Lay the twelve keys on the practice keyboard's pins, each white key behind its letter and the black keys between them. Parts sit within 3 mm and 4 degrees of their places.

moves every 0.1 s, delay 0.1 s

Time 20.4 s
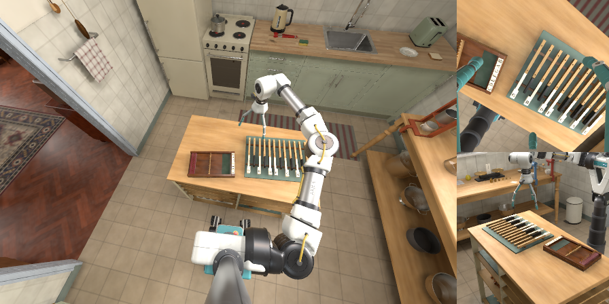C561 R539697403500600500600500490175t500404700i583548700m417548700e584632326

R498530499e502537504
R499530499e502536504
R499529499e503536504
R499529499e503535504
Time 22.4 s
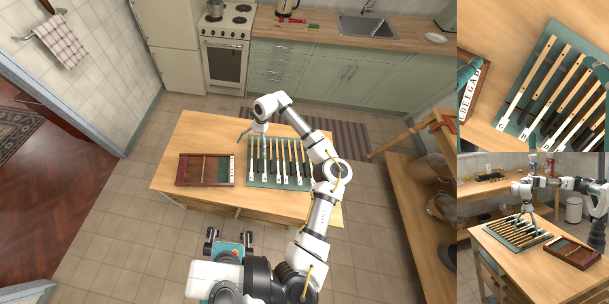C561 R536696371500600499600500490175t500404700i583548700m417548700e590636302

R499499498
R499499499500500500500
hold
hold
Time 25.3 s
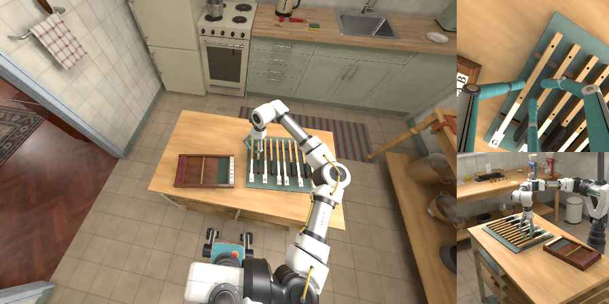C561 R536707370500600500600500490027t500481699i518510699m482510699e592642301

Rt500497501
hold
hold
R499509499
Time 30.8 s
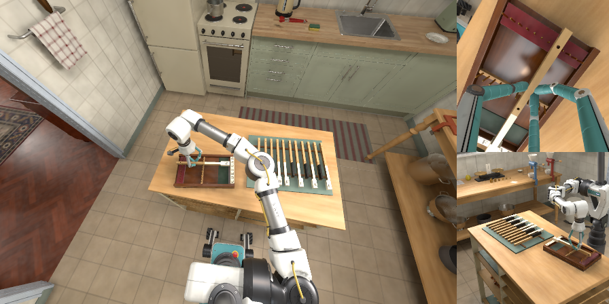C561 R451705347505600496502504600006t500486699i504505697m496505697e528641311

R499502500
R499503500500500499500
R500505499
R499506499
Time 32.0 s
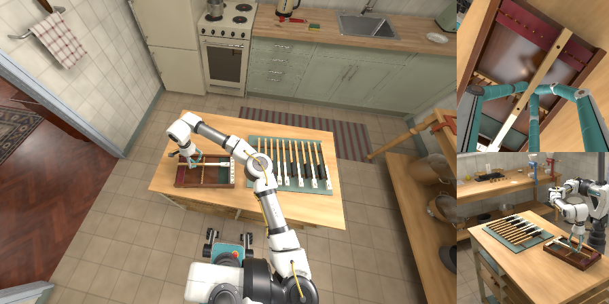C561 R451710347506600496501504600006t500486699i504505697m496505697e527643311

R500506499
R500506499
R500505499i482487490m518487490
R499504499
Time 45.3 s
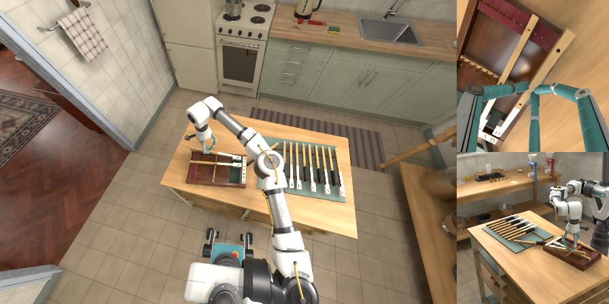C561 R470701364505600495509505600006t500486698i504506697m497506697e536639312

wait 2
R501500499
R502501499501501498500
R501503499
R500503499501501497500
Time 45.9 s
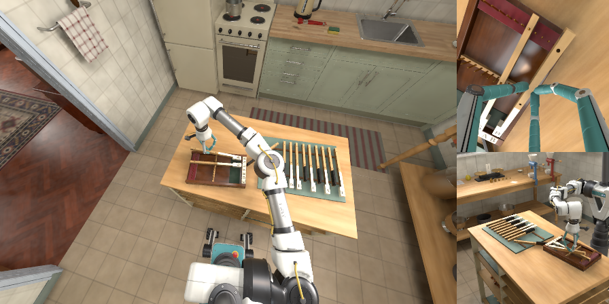C561 R470702364505600495509504600006t500486698i504506697m497506697e536639312

R498503499500500497500
R498504499500500497500
R498504499500500497500
R498505499500500497500
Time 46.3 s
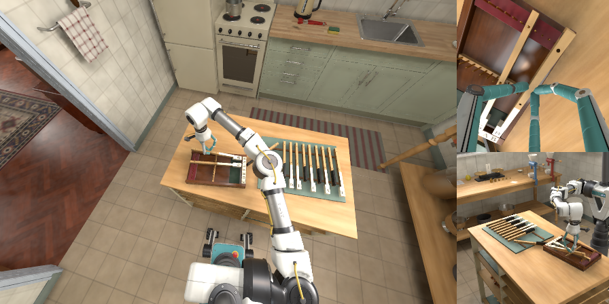C561 R470703364508600495509504599006t500486698i504506697m497506697e534639311

R497504499500500496500
R496504498500500496500
hold
hold
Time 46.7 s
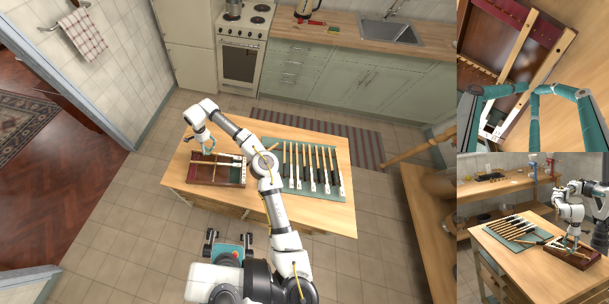C561 R470705364512599495510504599006t500486698i504506697m497506697e531640311

hold
hold
R499500499500500499500
R498502500499500496500
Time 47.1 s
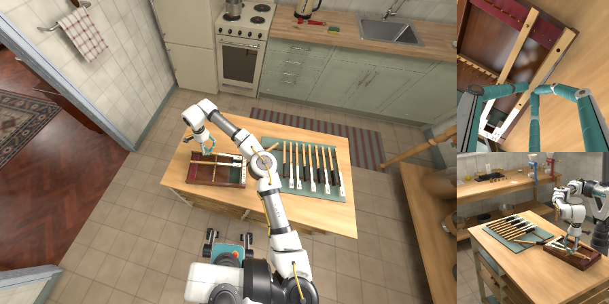C561 R470705364513599495510503599006t500486698i504506697m496506697e530640311

R497504500499501494500
R496504500499501493500
R496504499500500493500
R497504499500500493500
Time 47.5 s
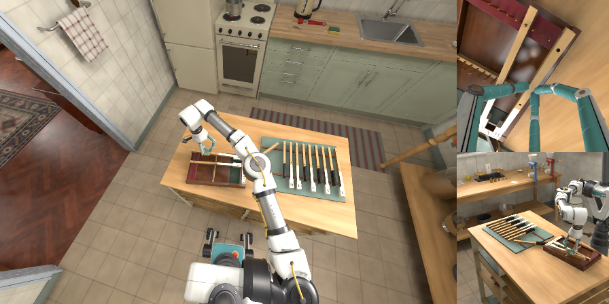C561 R470707364519598494511504599006t500486698i504506697m496506697e525640310

R498504498500500494500
R498505498500500495500
R498506499500500495500
R498507499
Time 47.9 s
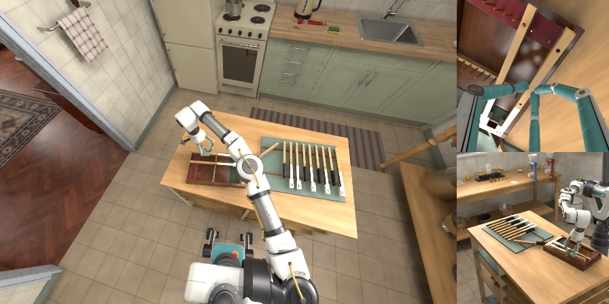C561 R470708364525596494511504599006t500486698i504506697m497506697e518641308

R498507499500500497500
R499507499500500498500
R500506499500500498500
R500506499
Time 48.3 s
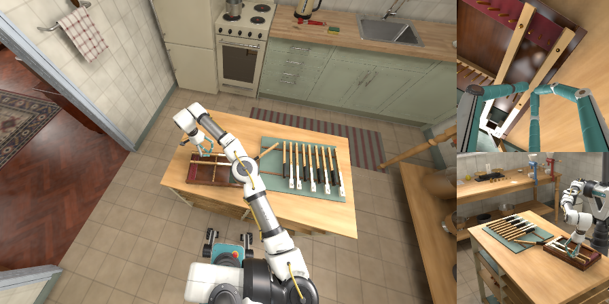C561 R469711364529596493511504599006t500486698i504506697m497506697e514643307

R500505498
hold
hold
hold
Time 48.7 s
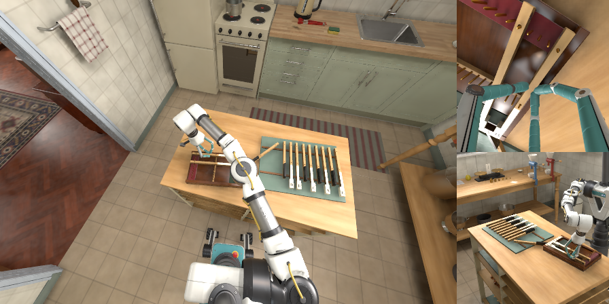C561 R470713364530595493511504599006t500486698i504506697m497506697e513644307

Rt500516494i486489493m514489492
R500500499t500506498i495496498m506496498
Rt500499500i501500500m499500500
R500499499t500499500i501501500m499500500
R500498498t500499500i501501500m498501500
R500495498i499500500m500500499
R500486498t500498500i502501500m498501500
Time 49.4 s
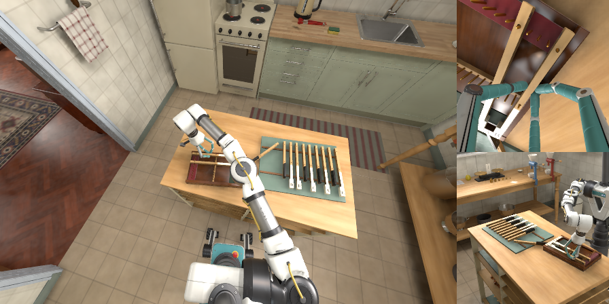C561 R470713364530595493511504599011t500484699i506507697m495507698e513644307

R501476498t500498500
R504470498500501500500t500497500i503501500m498501500
R510470498500502500500i506502501m493502501
R522475498500507501500t500500501i507501502m492502502
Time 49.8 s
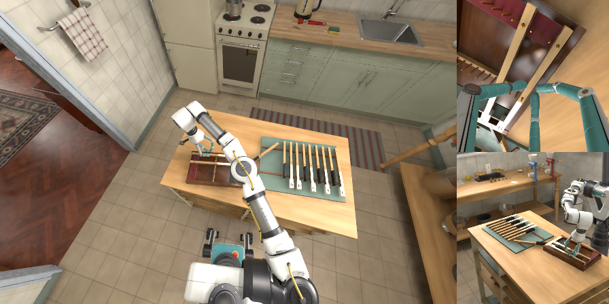C561 R470707364530595493511503599015t500481699i508508697m493508697e513641306

R534481498500512502500t500500501i506501502m493501502
R549487499501519504500i504500501m496500501
R560492498502525505500
R568495498503529505500m498500500e584495509
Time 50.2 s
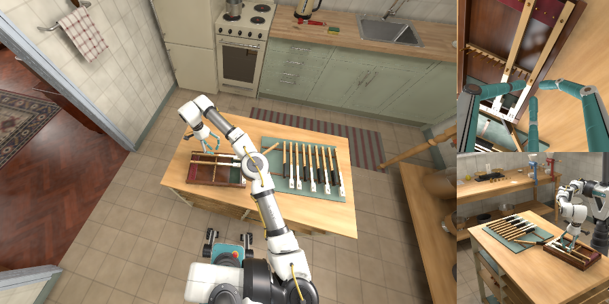C561 R479700364527596491522503597025t500481700i516510699m485510699e525637309

R573497497503531505500e586496503
R575498497503532505500e584497497
R575499496503533505500
R574499496504533504500
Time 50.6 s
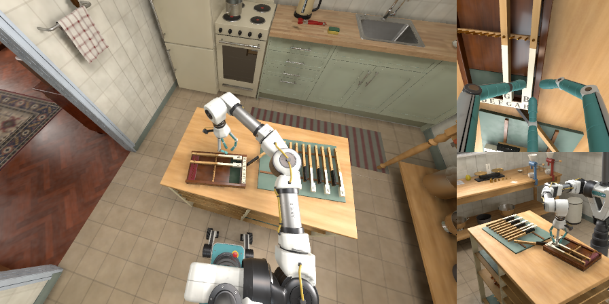C561 R501699363517598487553502585026t500481700i517509699m483510699e554635311

R574499496504533504500
R573498496505533503500
R573499496505533503500
R573499496505532502500
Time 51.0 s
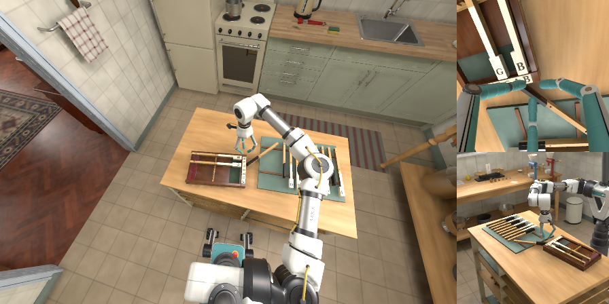C561 R525700362507599487580502559026t500481700i517509699m483510699e579636306

R573499495505532502500
R572498495506532501500
R572498495506532500500
R572498496506531499500
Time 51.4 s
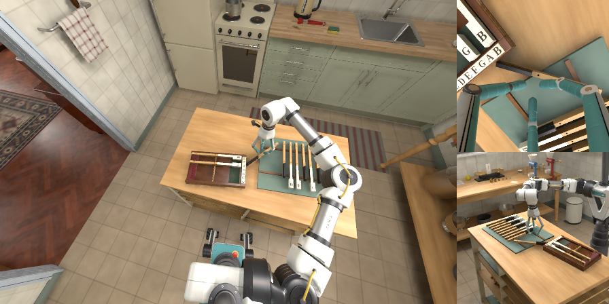C561 R548700362501600492596501527026t500481700i517509699m483510699e599638295

R572499496505529499500e539501466
R570500496504524499500
R568501496503518499500
R561503497502511499500
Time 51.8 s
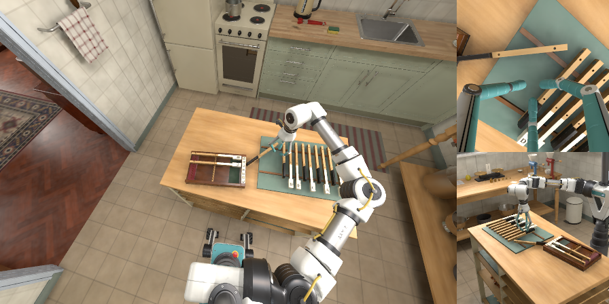C561 R574700361500600499600500491026t500481700i517509699m483510699e615639281

R551508498501506499500
R537513498
R524516498
R512514498
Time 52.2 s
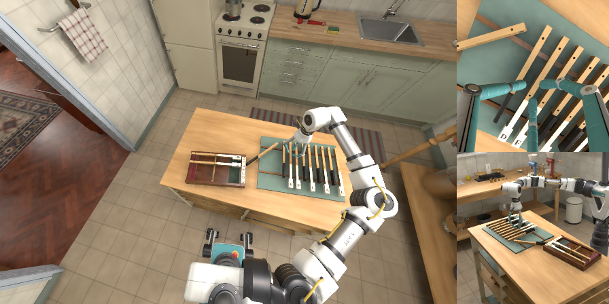C561 R590702361500600500599500483026t500481700i517509699m483510699e619640277

R504509499
R500504499
hold
hold
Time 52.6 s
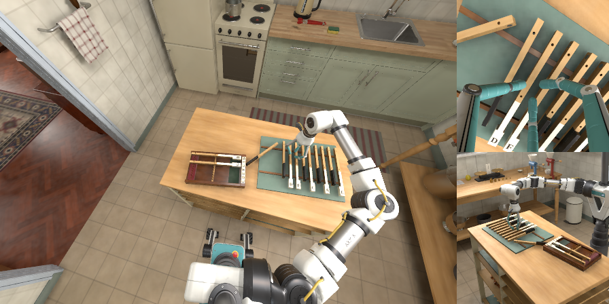C561 R593706360500600500599500483026t500481700i517509699m483510699e620642276

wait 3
R498498500
hold
hold
R498498499
hold
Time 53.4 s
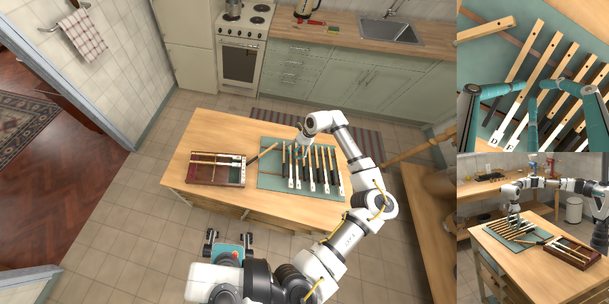C561 R593706361500600500599500483026t500481700i517509699m483510699e620642276

hold
R498505499
R499512498
R499520498
R499523498
R499522498
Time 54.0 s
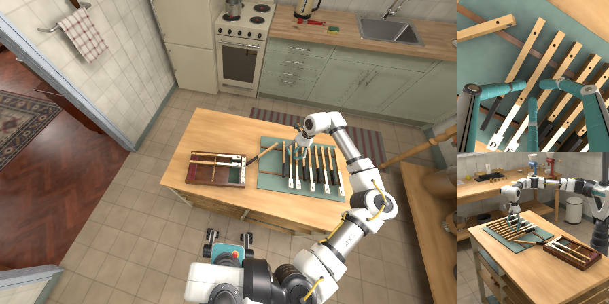C561 R593710361500600500599500483026t500481700i517509699m483510699e621643276

R499518499t500503500i498499500m502499500
Rt500505500i496498500m504498500
R499505499t500505500m504498500
Rt500505500i496498500m504498500
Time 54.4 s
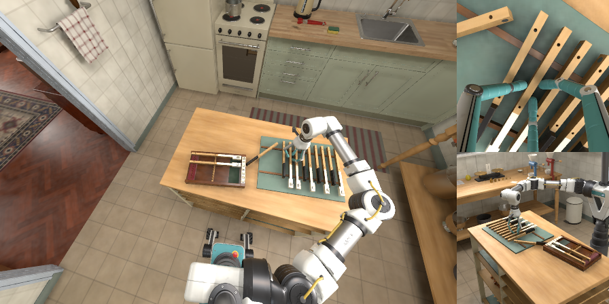C561 R592716360500600500599500483022t500483700i515509699m484509699e621646276

Rt500500499i496497500m500499500
Rt500508497i491494497m509494497
Rt500516494i483489492m518489492
Rt500522492i479486489m524485489
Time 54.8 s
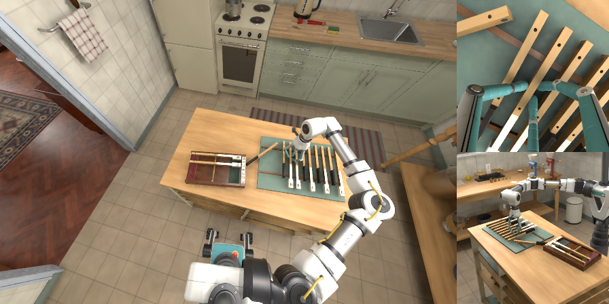C561 R593717360500600500599500483015t500485699i510507699m488508699e621646276

R499496499t500522491i485485491m515486491
R499485499499500502500t500523491i487484492m513485493
R499473500497500504500t500521492m512484493
R497464500496500504500i487483492
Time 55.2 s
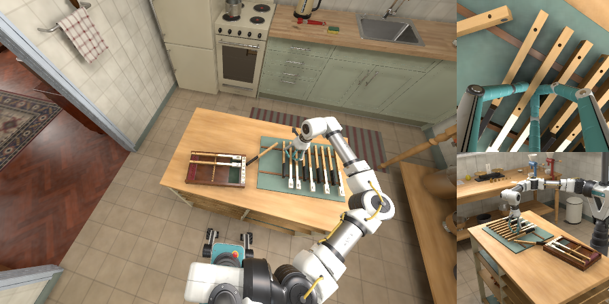C561 R593716360500600499599500483007t500487699i504507697m496507697e621646275

R494463499496499503500i488482492m511483493
R487467497498498502500
R480472495499496501500t500522492i489482493m510482493e494488505
R470479492500492500500
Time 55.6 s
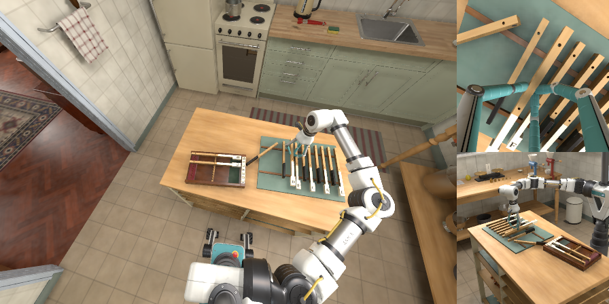C561 R591705360496600496599504484007t500486699i505506697m495506697e619643278

R460484491499487500500
R449489489499480500500i491482493m509482494
R442493487500475500500
R435496485500471500500
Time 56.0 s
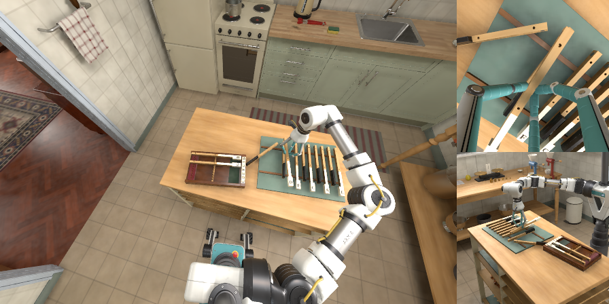C561 R577699357496600494600504500007t500485699i504505697m495505697e615639281

R431498484500469500500i492481493m507482493
R429499484499468500500
R429499484499468501500e475498523
R429499484500468501500t500524491i493481494m506482494e472497524
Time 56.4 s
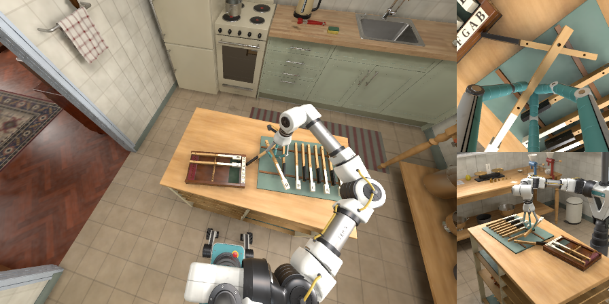C561 R556699353499600494594503534006t500485699i505505697m495505697e609639288

R429499484500468501500e469496524
R428498484500468500500i494481494m505482494
R428498483500468500500
R428499483500468500500
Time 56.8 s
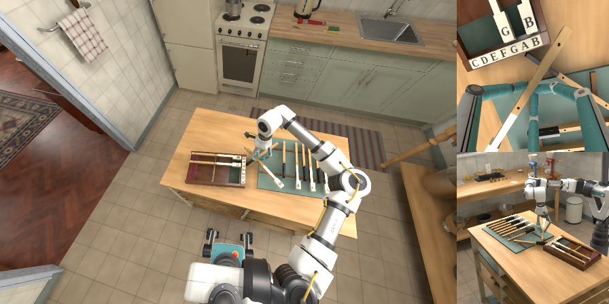C561 R536699348501600493578504562006t500485699i505505697m495505697e601637294

R429500483500468501500
R429499484500468501500
R429499484500468501500
R429498484500469500500
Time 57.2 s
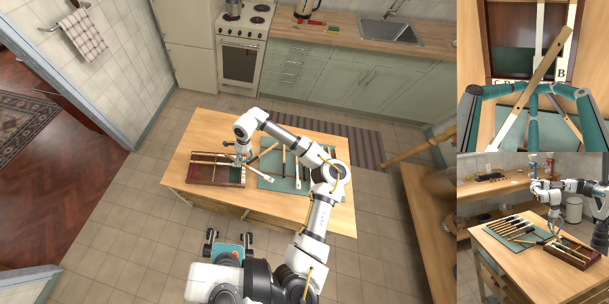C561 R513699343503600494551504586006t500485699i505504697m495504697e587637303

R429499483500471500500
R429499483500476500500e443496515
R430500483500482501500
R434502485500488501500
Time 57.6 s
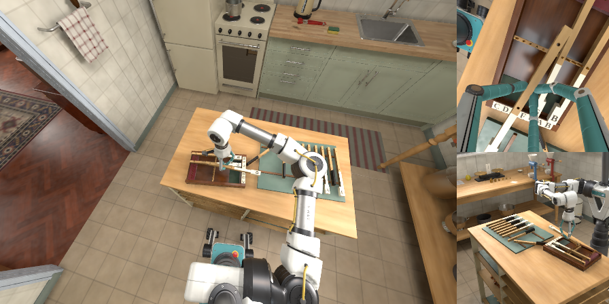C561 R490699338505600495519504598006t500485699i505504697m495504697e569636309

R441506486
R455511489
R469513492501499500500
R483512496
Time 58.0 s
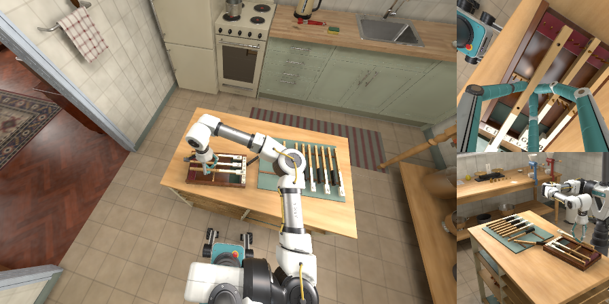C561 R470702334505600495509505600006t500485699i505504697m495504697e551637312

R492508498
Rt500525490m504482495
R499501499
hold
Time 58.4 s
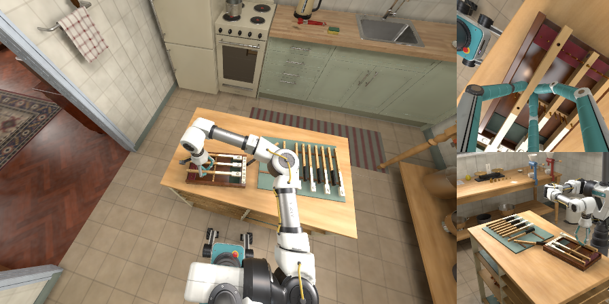C561 R467705334505600496509504600006t500484699i505504697m495504697e549638312

hold
hold
hold
R500500499
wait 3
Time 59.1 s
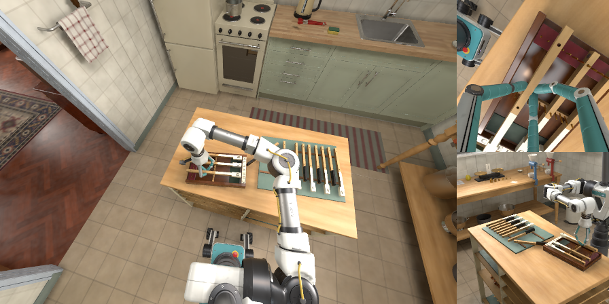C561 R467705334505600496509504600007t500484699i505504697m495504697e549638312

hold
R499500499
R499502500500499499500
R499504500t500526490i495482495
R499504500
R499505500
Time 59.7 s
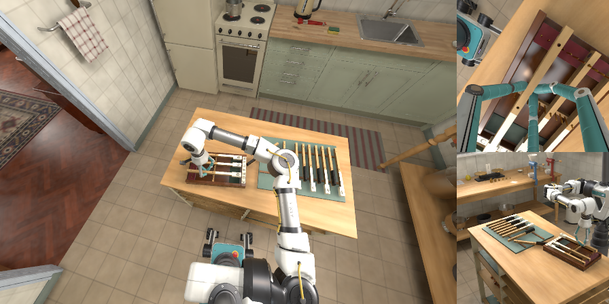C561 R467706334505600496508504600007t500484699i505504697m495504697e549638312

R499505499
R499506499
R499506499
R499505499
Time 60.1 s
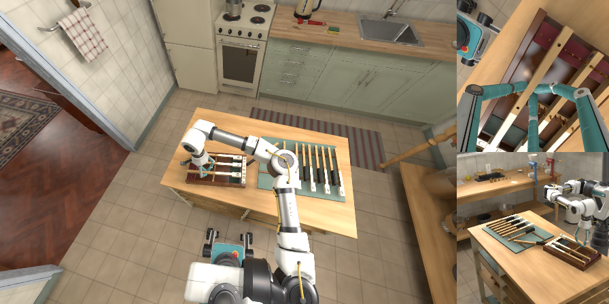C561 R467708334506600496508504600007t500484699i505504697m495504697e549639312

R499505499
R499505499
R500505499
R500505499
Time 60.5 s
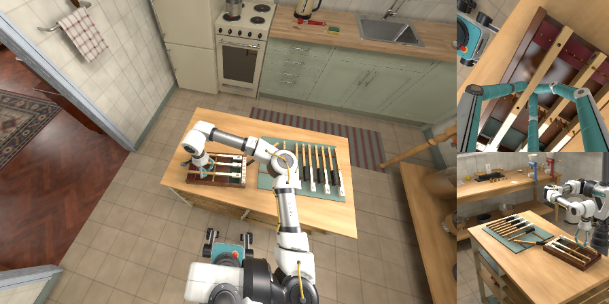C561 R467710334506600496508504600007t500484699i505504697m495504697e549640313

R499505499
R499505499
R499505499
R499505499
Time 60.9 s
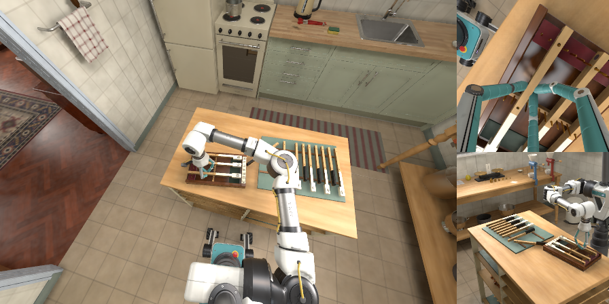C561 R468712334506600496508504600007t500484699i505504697m495504697e549641313

R499505499
hold
hold
hold
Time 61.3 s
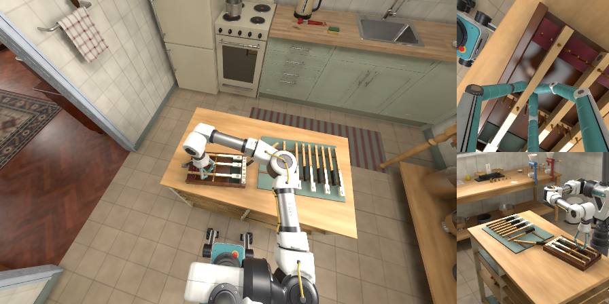C561 R468714334506600496508504600007t500484699i505504697m495504697e549642313

hold
R499500499t500514496i497492498m503492498
Rt500499500i500500501m500500501
Ri501500500m499500500
R499499499t500498500i502500500m498500500
R499498499i502500499m498500499
R499495499t500501500i500499500m500499500
R499485499t500498500i503501500m497501500
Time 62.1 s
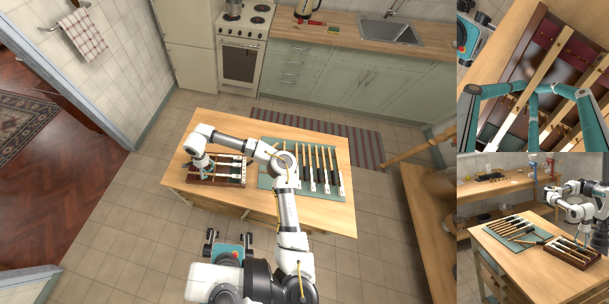C561 R468714334506600496508504600012t500481699i506506698m493506698e549643313

R500475499
R503468500500501500500t500497500i504501500m496501500
R509469501500503500500t500499500i506503501m495502501
R519474503500507500500t500501500i506503501m495503501
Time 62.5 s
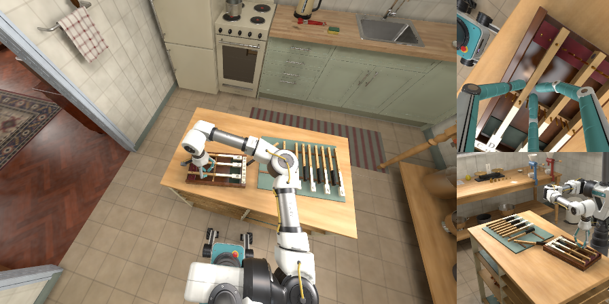C561 R468708334506600496508504600017t500479699i509507698m490507698e549639312

R531479505500511501500i505502501m495502501
R545486507500517501500i503501501
R556492510501523501500i502500501m498501501
R564496511501527500500
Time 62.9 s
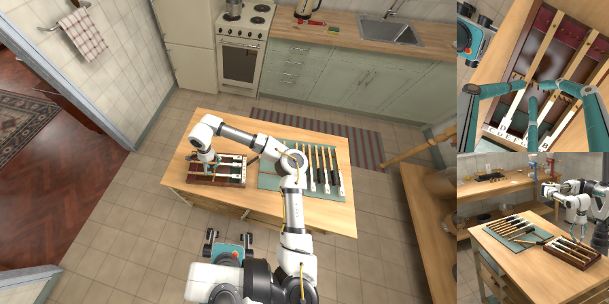C561 R477700336504600496519504598025t500480699i516510699m484509699e558636311

R568498512501529500500i501500500
R571498512501529500500e560499481
R572499512501530500500
R572499512501530500500
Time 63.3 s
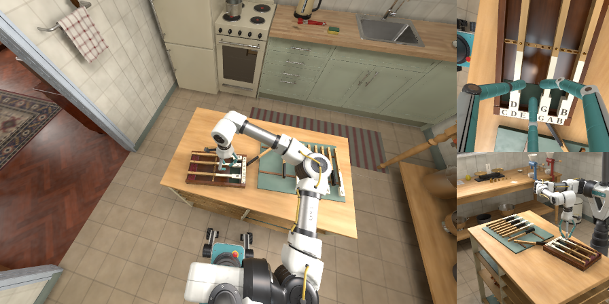C561 R498700340502600496548503588027t500480699i517510700m483510700e578636307

R571499512501530500500
R571499512501530500500
R571499512501530499500
R571499512501530499500
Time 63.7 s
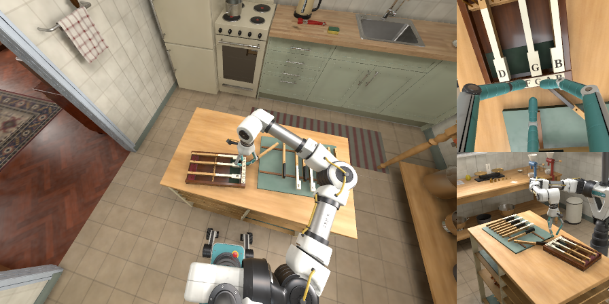C561 R521699344500600497575502567027t500480699i517510700m483510700e596637298

R571499513501530499500
R571499513501530499500e536502470
R571499512501530499500e532501471
R571498512501530499500
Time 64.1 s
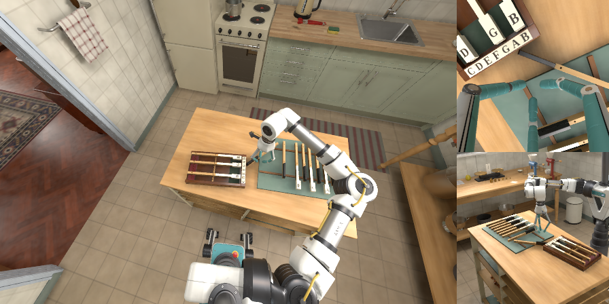C561 R545699348499600498593502537027t500480699i517510700m483510700e609638288

R571498512501529499500
R571498512501528499500
R571499513501525499500
R570499513501520499500
